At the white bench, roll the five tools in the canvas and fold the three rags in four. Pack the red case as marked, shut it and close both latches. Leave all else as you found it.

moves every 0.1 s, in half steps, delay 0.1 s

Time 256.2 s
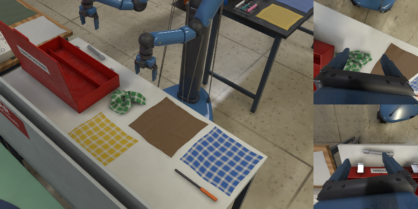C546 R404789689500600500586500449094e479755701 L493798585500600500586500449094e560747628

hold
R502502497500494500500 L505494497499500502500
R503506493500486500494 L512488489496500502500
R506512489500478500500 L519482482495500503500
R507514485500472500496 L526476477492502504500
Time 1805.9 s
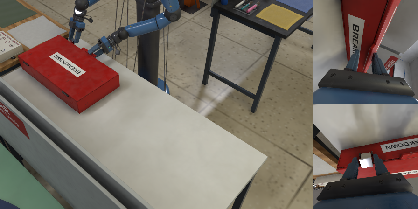C546 R379804671470590468573500432046e430752763 L409806639419538456474408470039e529750668

R514508514
R513508513
R511508512
R508506509
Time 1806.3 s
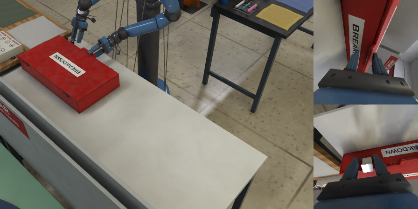C546 R382806675470590468573500432046e431751767 L409806639419538456474408470039e529750668

R507504508 L500508500
hold
R500502500
hold
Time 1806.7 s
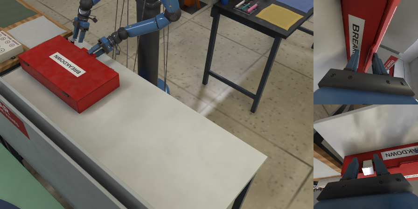C546 R384807677470590468573500432046e431750769 L409806639419537455474408470040e529750668

hold
R498500499500500500460
R498500499500500500460
R500500500500500500460
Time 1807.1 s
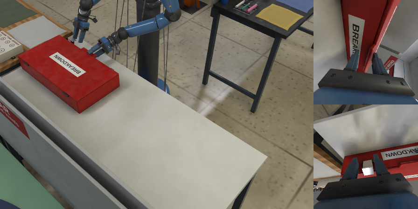C546 R384807676470590468573500432044e431750769 L409806639419537455474408470039e529750668

R500500500500500500463
hold
hold
hold
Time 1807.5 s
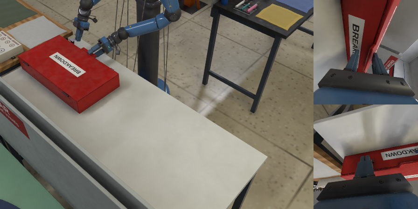C546 R384807677470590468573500432002e431750769 L409806639419537455474408470039e529750668

hold
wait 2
R497498498
R495498496
R495498493
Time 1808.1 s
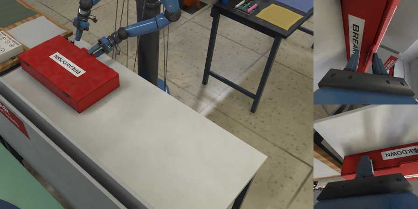C546 R384807676470590468573500432000e431750769 L409806639419537455474408470039e529750668

R495498493501498498500
R492496494
R492496494
R495496493
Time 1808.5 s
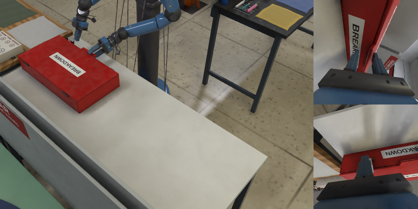C546 R382806675471590468574500433000e431750767 L409806639419537455474408470039e529750668

R493496492
R493498492
R493498492
R493498492
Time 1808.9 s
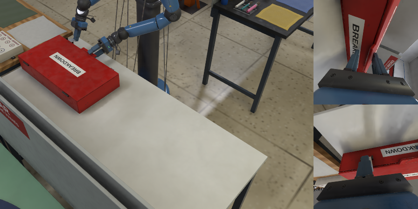C546 R382806674471590468574500433000e431751766 L409806639419537455474408470039e529750668

R492498491
R490496490
R487496487
R487496484
